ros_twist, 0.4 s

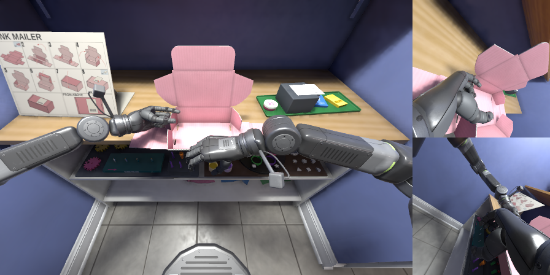R 366 9 881, 1 37 -93, 4 93 37, 54, tips 15 13 124, 21 81 125, 4 81 125, -12 81 122, -27 84 109. L 532 107 940, -3 -100 -7, -94 0 34, 45, tips 16 -6 125, 15 -88 125, 6 -43 74, -10 -40 66, -21 -39 60. Base. Head 0 40. Camera 152 0 1267, 66 0 -75, 0 -100 0

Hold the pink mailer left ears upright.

right_twist: {linear: {x: 0.091, y: -0.001, z: 0.004}, angular: {x: 0.00, y: 0.00, z: 0.00}}
right_gripper: {position: 0.054}
right_thumb: {thumb_x: 0.000, thumb_y: 0.000, thumb_z: 0.000}
right_index: {index_x: 0.000, index_y: 0.000, index_z: 0.000}
right_middle: {middle_x: 0.000, middle_y: 0.000, middle_z: 0.000}
right_ring: {ring_x: 0.000, ring_y: 0.000, ring_z: 0.000}
right_little: {little_x: 0.000, little_y: -0.003, little_z: -0.001}
left_twist: {linear: {x: 0.000, y: 0.000, z: -0.004}, angular: {x: 0.00, y: -0.09, z: 0.00}}
left_gripper: {position: 0.050}
left_thumb: {thumb_x: 0.000, thumb_y: 0.000, thumb_z: 0.000}
left_index: {index_x: -0.003, index_y: 0.001, index_z: 0.000}
left_middle: {middle_x: 0.000, middle_y: 0.000, middle_z: 0.000}
left_ring: {ring_x: 0.000, ring_y: 0.000, ring_z: 0.000}
left_little: {little_x: 0.000, little_y: 0.000, little_z: 0.000}
cmd_vel: {linear: {x: 0.000, y: 0.000}, angular: {z: 0.000}}
head: {pan: 0.00, tilt: 0.00}
